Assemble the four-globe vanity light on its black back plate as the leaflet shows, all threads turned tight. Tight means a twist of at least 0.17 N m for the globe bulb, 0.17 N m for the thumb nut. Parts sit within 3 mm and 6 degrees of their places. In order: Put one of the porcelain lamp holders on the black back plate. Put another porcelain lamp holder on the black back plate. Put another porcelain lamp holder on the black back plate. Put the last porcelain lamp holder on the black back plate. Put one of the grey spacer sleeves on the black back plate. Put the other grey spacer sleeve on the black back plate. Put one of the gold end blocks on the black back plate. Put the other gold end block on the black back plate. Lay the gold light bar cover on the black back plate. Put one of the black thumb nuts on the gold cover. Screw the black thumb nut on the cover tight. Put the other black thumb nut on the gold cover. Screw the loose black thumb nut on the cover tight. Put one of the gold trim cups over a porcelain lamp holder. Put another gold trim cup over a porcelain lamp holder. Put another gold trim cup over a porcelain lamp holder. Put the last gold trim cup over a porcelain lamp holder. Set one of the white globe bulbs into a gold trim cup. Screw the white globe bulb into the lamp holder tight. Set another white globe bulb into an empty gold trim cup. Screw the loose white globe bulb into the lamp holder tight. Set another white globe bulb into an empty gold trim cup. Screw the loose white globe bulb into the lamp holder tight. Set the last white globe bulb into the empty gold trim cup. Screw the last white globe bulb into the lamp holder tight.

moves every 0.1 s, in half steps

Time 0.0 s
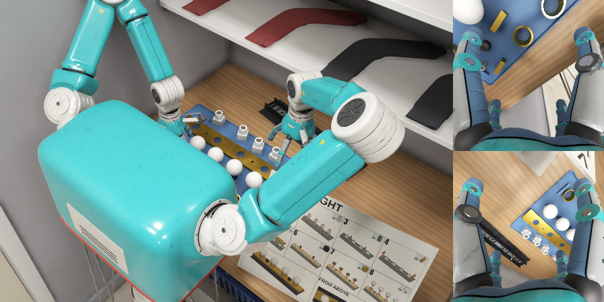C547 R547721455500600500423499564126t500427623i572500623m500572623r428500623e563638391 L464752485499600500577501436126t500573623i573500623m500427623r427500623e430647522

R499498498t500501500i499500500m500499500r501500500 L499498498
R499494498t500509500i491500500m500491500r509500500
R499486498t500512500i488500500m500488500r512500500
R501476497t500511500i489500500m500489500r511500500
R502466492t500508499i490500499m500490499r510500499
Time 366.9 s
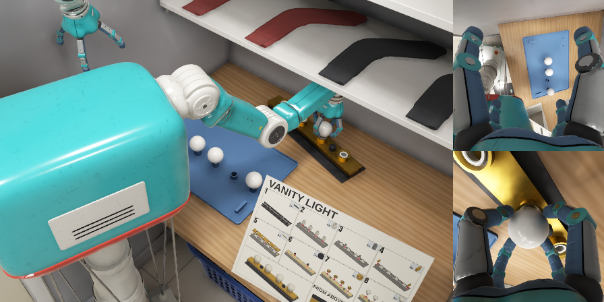C547 R585766526496600501575503434053t500467623i533500623m500533623r467500623e532724479 L422663484499593536503464593126t500573623i573500623m500427623r427500623e366594423

R501498497504396503500t500499500m500501500
R501496497504394503500r499500500
R500496500505392502500
R500498500505394502500
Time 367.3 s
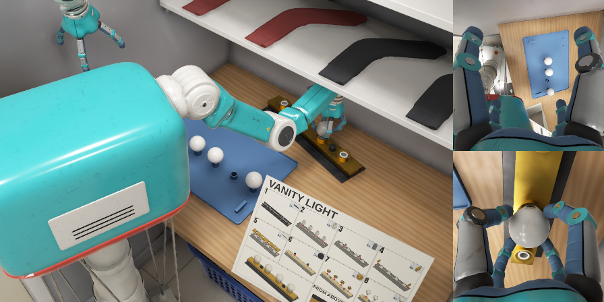C547 R584766526496600501600504509054t500466623i534500623m500534623r466500623e537722473 L423663484499593536503464593126t500573623i573500623m500427623r427500623e366594423

R500498500505394502500
R502498499505394502500
R502498499504394500500
R499498498503394501500
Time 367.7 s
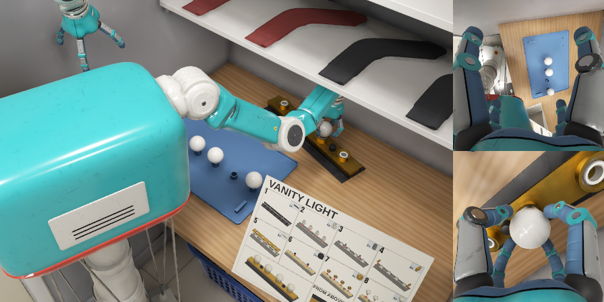C547 R584766526496600501563502578055t500466623i534500623m500534623r466500623e542719468 L423663484499593536503464593126t500573623i573500623m500427623r427500623e366594423

R500496500504394503500
R500498500505394502500
R500498500504394500500
R500496500504394500500
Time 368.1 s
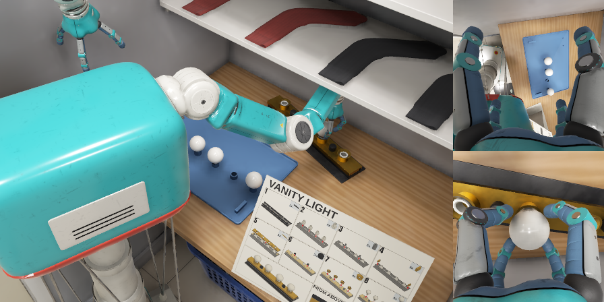C547 R584766526496600501488499599055t500466623i534500623m500534623r466500623e546715464 L423663484499593536503464593126t500573623i573500623m500427623r427500623e366594423

R500498500504394503500
R502498499503392501500
R502498499504392500500
R500496500505392502500
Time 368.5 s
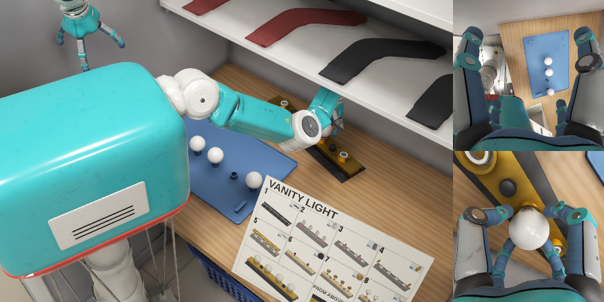C547 R584767526496600501419496559055t500466623i534500623m500534623r466500623e550710461 L423663484499593536503464593126t500573623i573500623m500427623r427500623e366594423

R499498498503394501500
R499498498504394500500
R500498500504392500500
R500498500503402501500
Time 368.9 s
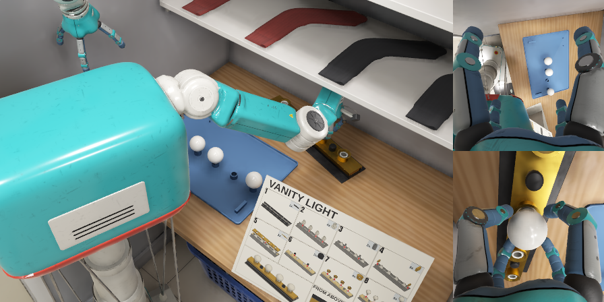C547 R584767526496600501402496483055t500466623i534500623m500534623r466500623e553706460 L422663484499593536503464593126t500573623i573500623m500427623r427500623e366594423

R500496500503438501500
hold
hold
R500498500
Rt500504500i496500500m500496500r503500500
